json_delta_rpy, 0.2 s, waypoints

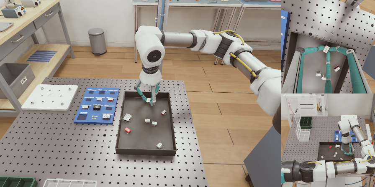R 430 -481 919, -4 -19 -98, -97 24 -1, 14, tips 0 -21 200, 8 5 200, -8 5 199. Base. Camera 452 94 1482, 3 -74 -67, -100 -4 1

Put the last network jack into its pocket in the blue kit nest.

{"arm": {"position": {"x": -0.5, "y": 0.5, "z": 4.5}, "grip": 0.00, "thumb": {"thumb_x": 0.0, "thumb_y": 3.6, "thumb_z": -0.6}, "index": {"index_x": -1.0, "index_y": -2.5, "index_z": -1.0}, "middle": {"middle_x": 1.0, "middle_y": -1.4, "middle_z": 0.9}}, "base": {"forward": 0.2, "left": 0.5, "turn_left": 0.0}}
